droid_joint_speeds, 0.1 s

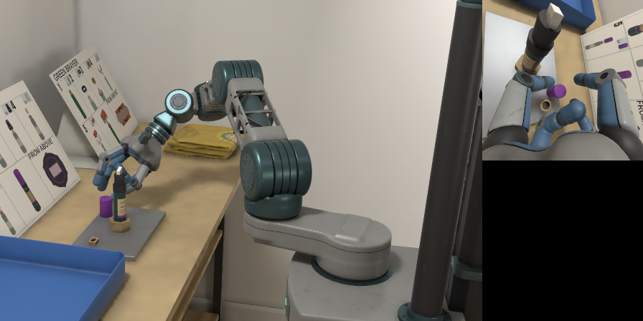R joints 14 50 58 69 -72 43 39, 621 -276 77, 52 52 -68, 71 -71 0, 46, tips 0 -33 158, 41 0 157, 0 32 158, 23 0 98. Torso joints 507. Base. Camera 142 1242 761, 11 -93 -36, -99 -13 5

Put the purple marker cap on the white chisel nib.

[-0.05, 0.01, 0.15, -0.01, 0.14, -0.07, -0.17, 0.71, 0.000, 0.000, 0.000, 0.000, 0.000, 0.000, 0.000, 0.000, 0.000, 0.000, 0.000, 0.000, 0.000, 0.000, 0.000, 0.00]
